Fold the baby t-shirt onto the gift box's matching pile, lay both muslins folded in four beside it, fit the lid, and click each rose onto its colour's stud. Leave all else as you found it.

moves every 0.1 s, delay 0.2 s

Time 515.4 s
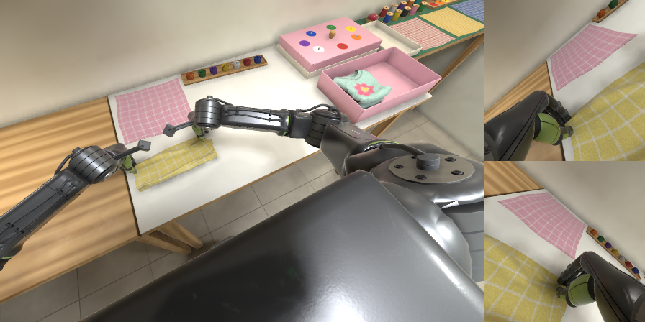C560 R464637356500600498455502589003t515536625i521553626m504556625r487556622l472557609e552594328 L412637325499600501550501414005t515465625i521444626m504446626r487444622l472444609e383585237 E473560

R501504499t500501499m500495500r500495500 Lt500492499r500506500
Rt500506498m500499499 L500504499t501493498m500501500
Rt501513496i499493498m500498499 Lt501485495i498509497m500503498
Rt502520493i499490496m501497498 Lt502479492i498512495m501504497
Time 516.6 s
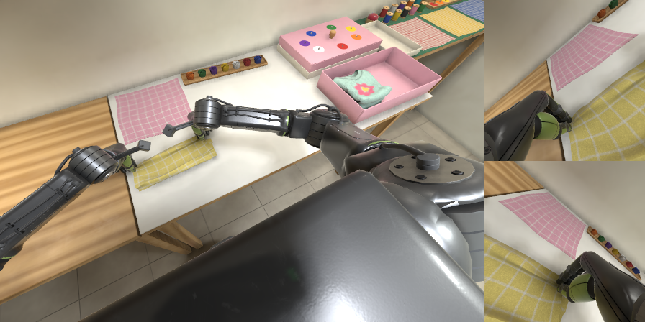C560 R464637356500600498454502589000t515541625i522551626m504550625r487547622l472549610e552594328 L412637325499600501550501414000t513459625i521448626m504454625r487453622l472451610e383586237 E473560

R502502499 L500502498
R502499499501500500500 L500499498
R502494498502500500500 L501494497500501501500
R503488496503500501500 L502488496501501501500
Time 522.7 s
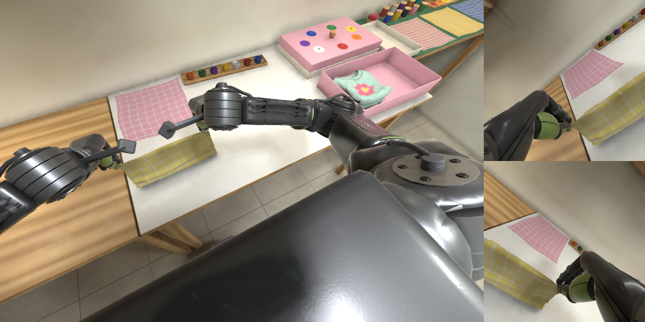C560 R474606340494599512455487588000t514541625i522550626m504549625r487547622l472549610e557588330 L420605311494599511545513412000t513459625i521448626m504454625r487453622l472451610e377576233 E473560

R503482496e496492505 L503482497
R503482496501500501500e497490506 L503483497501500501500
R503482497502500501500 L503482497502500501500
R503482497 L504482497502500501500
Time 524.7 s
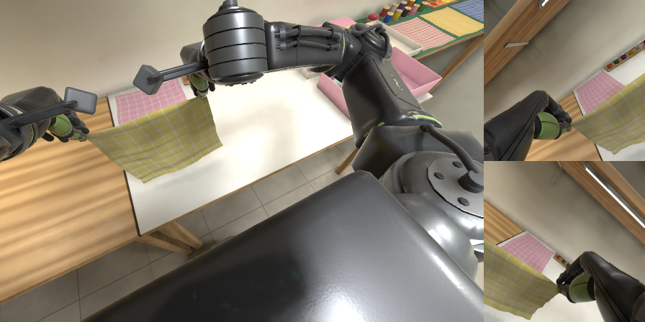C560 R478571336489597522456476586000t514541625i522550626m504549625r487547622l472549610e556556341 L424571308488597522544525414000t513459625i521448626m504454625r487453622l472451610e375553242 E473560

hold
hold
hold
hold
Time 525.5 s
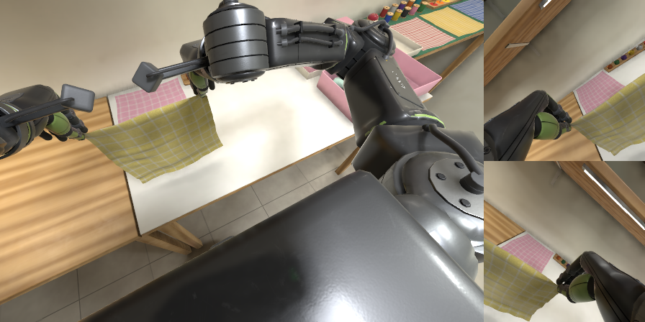C560 R478570336489597522456476586000t514541625i522550626m504549625r487547622l472549610e557554341 L424570308489597522544525414000t513459625i521448626m504454625r487453622l472451610e375552242 E473560

hold
hold
hold
hold
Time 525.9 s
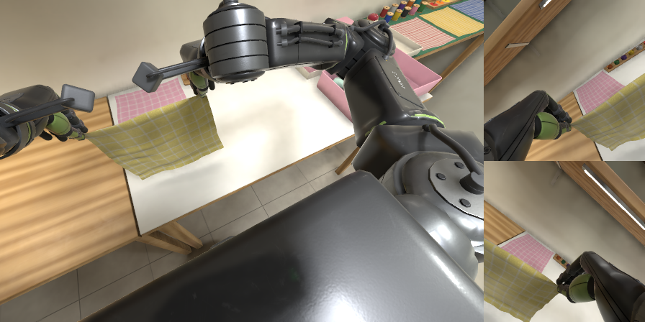C560 R478570336489597522456476586000t514541625i522550626m504549625r487547622l472549610e557554341 L424570308489597522544524414000t513459625i521448626m504454625r487453622l472451610e375552242 E473560

hold
hold
hold
hold
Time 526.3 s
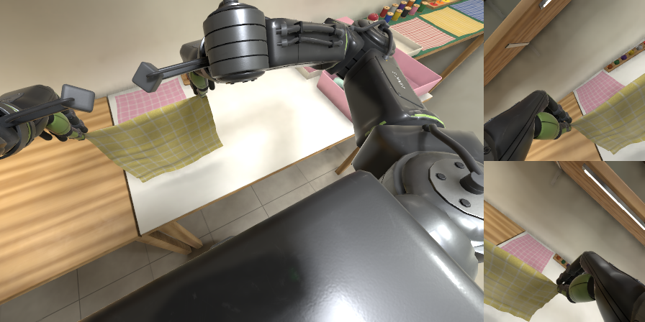C560 R478570336489597522456476586000t514541625i522550626m504549625r487547622l472549610e557554341 L424570308489597522544524414000t513459625i521448626m504453625r487453622l472451610e375552242 E473560

hold
hold
hold
hold
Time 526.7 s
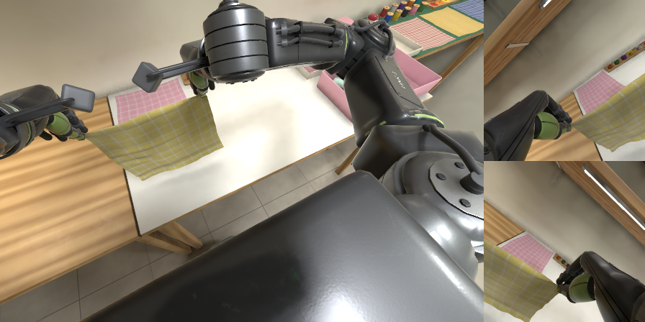C560 R478570336489597522456476586000t514541625i522550626m504549625r487547622l472549610e557554341 L424570308489597522544524414000t513459625i521448626m504453625r487453622l472451610e375552242 E473560

hold
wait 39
R502500498 L501500498
R503502497e503494499 L502502497
R503504495e505492500 L503504496
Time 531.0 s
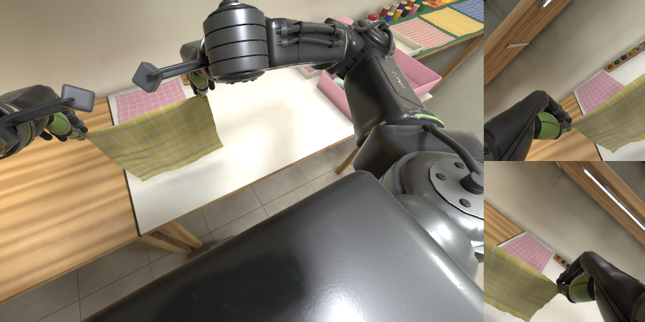C560 R478570336489597522456476586000t514541625i522550626m504549625r487547622l472549610e557554341 L424570308489597522544525414000t513459625i521448626m504453625r487453622l472451610e375552242 E473560

R504505495499500500500e504496499 L504505495500500499500
R504507495499500499500e504499500 L503507495499500499500
R503508496499500499500e505496500 L503508496
R502510497e506496500 L502510498499500499500
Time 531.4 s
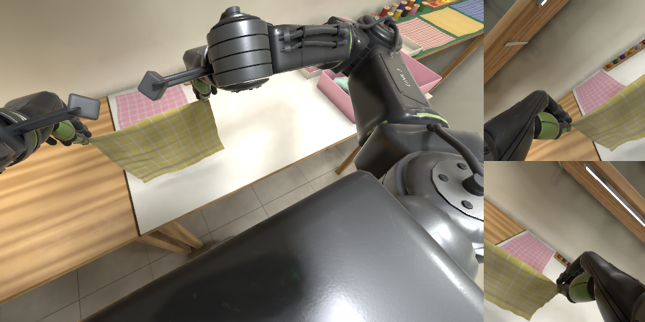C560 R479573334489597521456476586000t514541625i522550626m504549625r487547622l472549610e558553341 L425573306489597522545524414000t513459625i521448626m504453625r487453622l472451610e375553241 E473560

R501510500499500500500e506498499 L500510500499500499500
R499510504499500499500 L498510503
R497510507499500499500 L496509507499500500500
R495510509 L495509510
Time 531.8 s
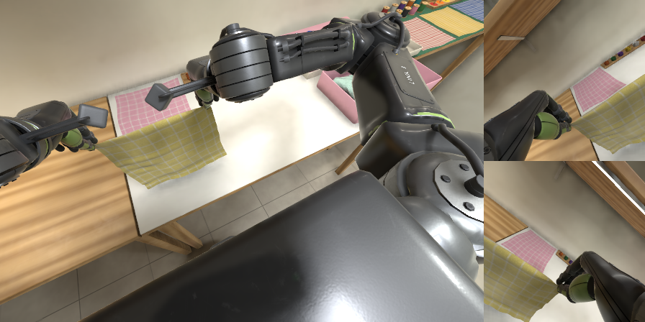C560 R480577334490597520455478587000t514541625i522550626m504549625r487547622l472549610e560551341 L425577306490598520545522413000t513459625i521448626m504453625r487453622l472451610e375555241 E473560

R495509511499500500500 L495509511499500499500
R495508511 L495509511499500499500
R495509510499500499500 L494509510499500499500
R495509509 L495509509499500500500
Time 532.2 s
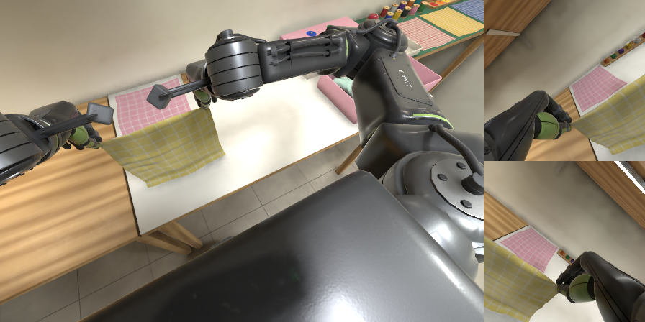C560 R478582338491598518455480587000t514541625i522550626m504549625r487547622l472549610e561554341 L423582311491598518545520413000t513459625i521448626m504453625r487453622l472451610e375558240 E473560

R495509509499500500500 L495508509499500500500
R496509509499500500500 L496508509
R496509509 L496509508499500499500
R496508509499500499500 L496509508
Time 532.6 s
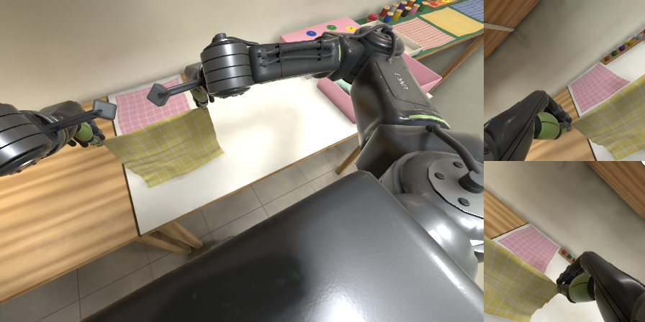C560 R475586343492598516455482587000t514541625i522550626m504549625r487547622l472549610e561556341 L420586315492598516545518413000t513459625i521448626m504453625r487453622l472451610e375560240 E473560

R495508509 L495508509499500499500
R495509509499500500500 L495508509
R496509508499500500500 L495509508499500500500
R496509508499500500500 L496509508499500500500
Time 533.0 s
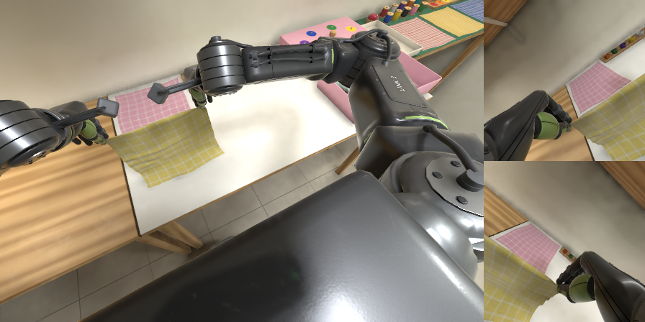C560 R473590347493599515455484588000t514541625i522550626m504549625r487547622l472549610e561558340 L418590319493599514545516412000t513459625i521448626m504453625r487453622l472451610e376562240 E473560

R496509509499500500500 L496508509
R496509509499500499500 L495508509499500499500
R496508509 L495509509
R495508509499500500500 L495509509
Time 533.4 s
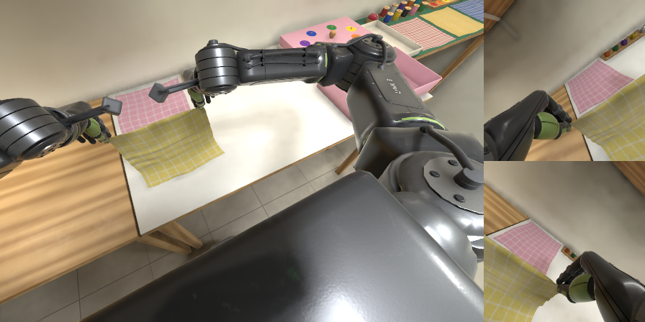C560 R471594351494599513455486588000t514541625i522550626m504549625r487547622l472549610e560560340 L416594323494599513545514412000t513459625i521448626m504453625r487453622l472451610e376564241 E473560

R495508509 L496508509499500500500
R496508509499500500500 L496508509
R496508509 L496508509e501500503
R495508509500500499500 L495508509499500499500
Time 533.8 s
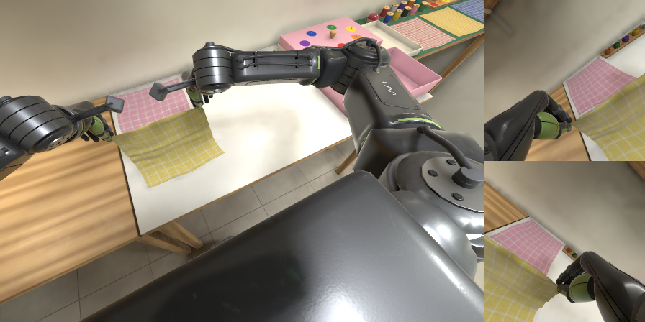C560 R469598355494599511454487588000t514541625i522550626m504549625r487547622l472549610e559562340 L414598328494599511545512412000t513459625i521448626m504453625r487453622l472451610e377565242 E473560

R495508509500500499500 L495508509
R495508510499500500500 L495508509
R496508510499500500500 L495508509500500500500
R496507508 L496507508499500500500
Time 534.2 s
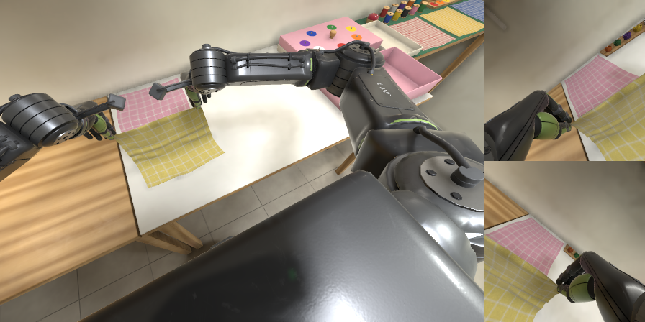C560 R467602360495599510454489588000t514541625i522550626m504549625r487547622l472549610e557563340 L412603332495599510545511412000t513459625i521448626m504453625r487453622l472451610e378566244 E473560

R497507507500500499500 L496506507
R497505506 L497505506
R498504505499501500500 L498504504500500499500
R499503503 L498503503
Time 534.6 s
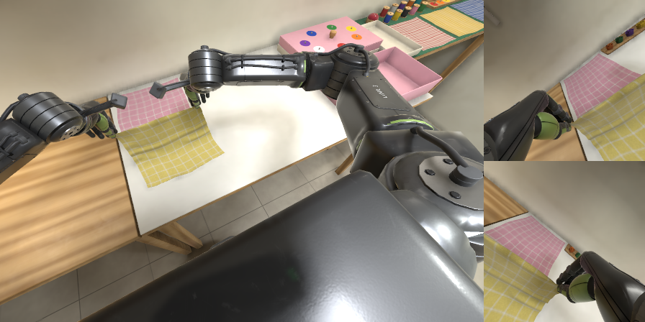C560 R465606363496600509454490588000t514541625i522550626m504549625r487547622l472549610e555565340 L410606335495600508546510412000t513459625i521448626m504453625r487453622l472451610e379567245 E473560

R499501502 L499501502500500500500
R499500501 L500500501
hold
L500499499
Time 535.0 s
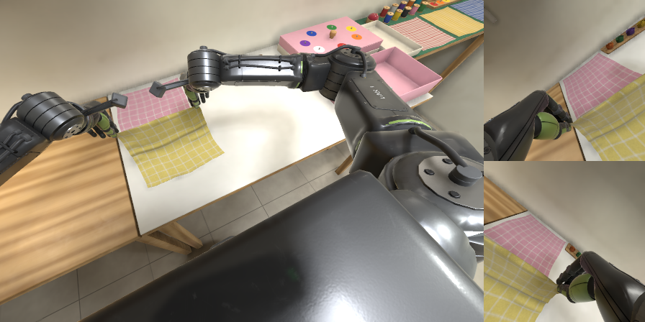C560 R464607365496600508455491589000t514541625i522550626m504549625r487547622l472549610e554566340 L409607337496600508545509411000t513459625i521448626m504453625r487453622l472451610e380568246 E473560

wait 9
R502499498 L501499498
R503500496501499500500 L502500496
R504502494502499501500 L504502494501500501500
R505503493502500501500 L505503492502500501500
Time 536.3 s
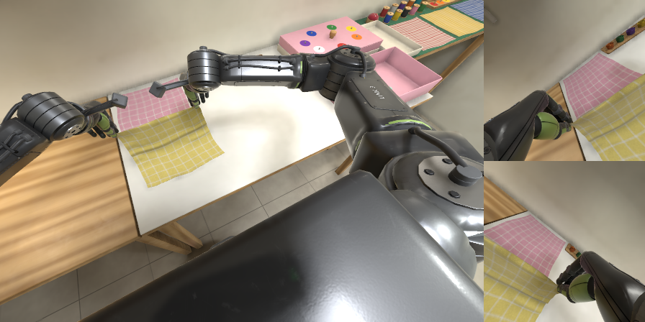C560 R464607365496600508455491589000t514541625i522550626m504549625r487547622l472549610e554566340 L409607337496600508546509411000t513459625i521448626m504453625r487453622l472451610e380568246 E473560

R506504491502500501500 L506503491502500501500
R506505490502500501500 L506504490502500502500
R506506490502500502500 L507506489502500502500
R507505490503500502500 L508506489503500501500
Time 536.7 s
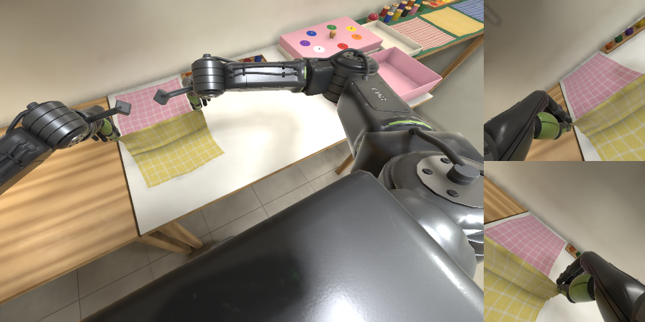C560 R466609363495599511454488588000t514541625i522550626m504549625r487547622l472549610e557567339 L411609334495599511546512412000t513459625i521448626m504453625r487453622l472451610e379569244 E473560

R507506490503500502500 L507506489503500501500
R507507490503500501500 L507507489503500502500
R507508489502500501500 L507507489503500502500
R507507490502500501500 L507507489502500501500e499503495
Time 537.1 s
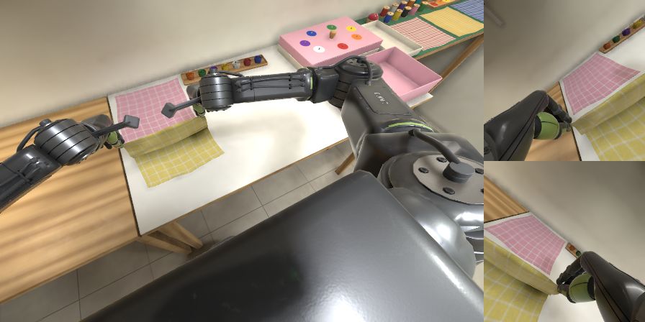C560 R468612359492599515455483588000t514541625i522550626m504549625r487547622l472549610e560570338 L414612330493599514545516412000t513459625i521448626m504453625r487453622l472451610e379572241 E473560

R506507491503500502500 L507507490502500501500
R506508490503500502500 L507508490503500502500
R506509490502500501500e505504497 L507509490
R506509491502500501500e505502498 L506508490502500501500
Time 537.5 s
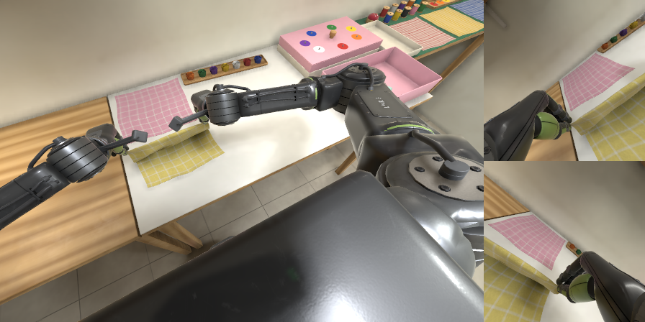C560 R471615355490598519455479587000t514541625i522550626m504549625r487547622l472549610e563573336 L416615326491598518545520413000t513459625i521448626m504453625r487453622l472451610e379574239 E473560

R506508492503500502500e505505497 L507509490503501501500
R506509491503500501500 L507510490503500502500
R506509491502500501500 L506509491503500502500
R505509492502500502500 L506508492
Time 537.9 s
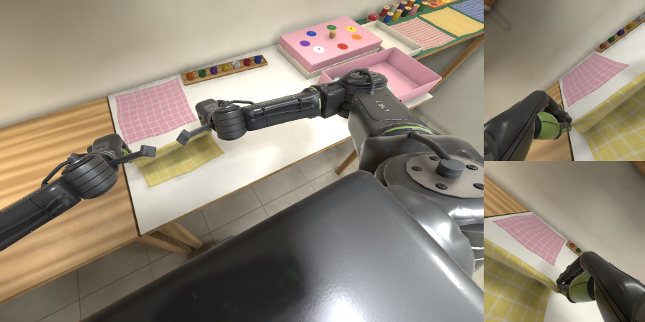C560 R473620352488597523456475586000t514541625i522550626m504549625r487547622l472549610e565575335 L419619322489597522544525414000t513459625i521448626m504453625r487453622l472451610e379577236 E473560

R505510492502500502500 L506510491502500501500
R505510492502499501500 L506510492503500501500
R505510492502500501500 L506510492503500501500
R505510493503500501500 L505510492502500502500
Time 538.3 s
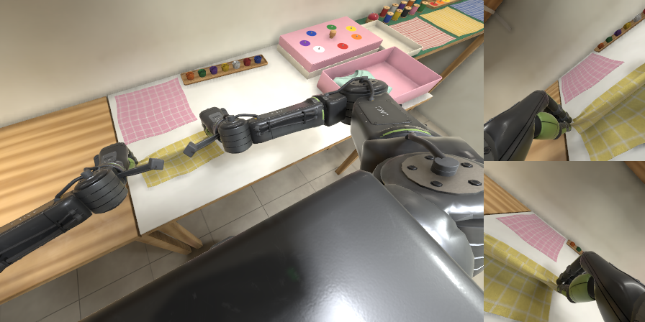C560 R475624349486596526456471585000t514541625i522550626m504549625r487547622l472549610e567578333 L421623319487596525544529415000t513459625i521448626m504453625r487453622l472451610e380581234 E473560

R505510493503500501500 L505511492502500501500
R505510493502500501500 L505511492502500501500
R505510493502500501500 L505510492502500501500
R504509493502500502500 L505509493502500501500e502504497
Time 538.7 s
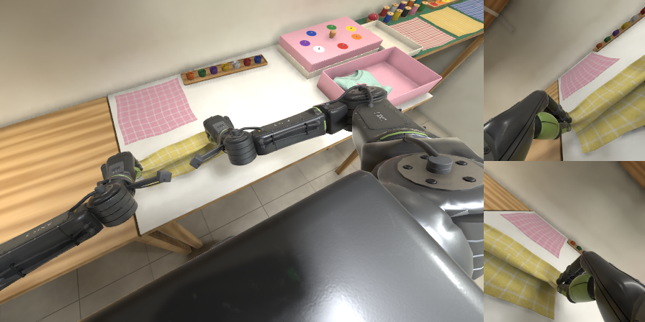C560 R477629346485594530457467584000t514541625i522550626m504549625r487547622l472549610e569582331 L423628316485595529543533416000t513459625i521448626m504453625r487453622l472451610e381585232 E473560

R504508494502500501500 L504508494502500501500e502503498
R503507495502500501500 L504507495502500501500
R502505496 L503505495
R502503497 L502503496501500501500
